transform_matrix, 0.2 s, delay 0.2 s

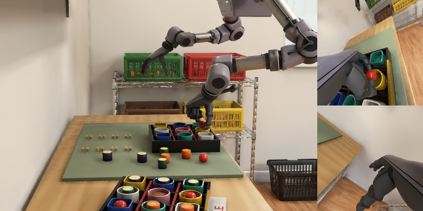R 340 -380 190, 0 0 -100, 100 0 0, 96, tips 15 -12 123, 26 105 124, 5 106 125, -16 106 122, -40 102 103. L 213 271 78, 0 0 -100, -50 87 0, 12, tips 15 -26 109, 22 -62 110, 5 -45 64, -12 -42 58, -28 -40 53. Base. Camera 490 1859 478, -7 -98 -20, -100 7 0
right matrix: 0.000 1.000 0.000 0.340 1.000 0.000 -0.001 -0.380 -0.001 0.000 -1.000 0.190; gripper: 0.096; thumb: 0.015 -0.012 0.123; index: 0.026 0.105 0.124; middle: 0.005 0.106 0.125; ring: -0.016 0.106 0.122; little: -0.040 0.102 0.103
left matrix: -0.867 -0.499 0.001 0.213 -0.499 0.867 0.000 0.271 -0.001 0.000 -1.000 0.078; gripper: 0.012; thumb: 0.015 -0.026 0.109; index: 0.022 -0.062 0.110; middle: 0.005 -0.045 0.064; ring: -0.012 -0.042 0.058; little: -0.028 -0.040 0.053
base: 0.000 0.000 0.000

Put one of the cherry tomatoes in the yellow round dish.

right matrix: 0.000 1.000 0.000 0.340 1.000 0.000 0.000 -0.380 0.000 0.000 -1.000 0.190
left matrix: -0.867 -0.499 0.001 0.214 -0.499 0.867 0.000 0.272 -0.001 0.000 -1.000 0.071; gripper: 0.000; thumb: 0.017 -0.029 0.107; index: 0.022 -0.058 0.108; ring: -0.011 -0.041 0.058; little: -0.027 -0.039 0.053
